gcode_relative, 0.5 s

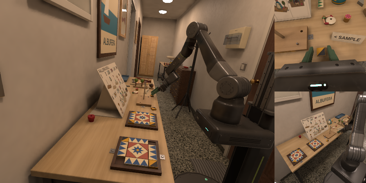R 426 -438 33, 72 -4 -69, -6 -100 0, 45. Camera 560 724 389, 0 -96 -29, -100 -3 9

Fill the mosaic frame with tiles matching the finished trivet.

G91 G1 X0.1 Y-0.4 Z-6.7
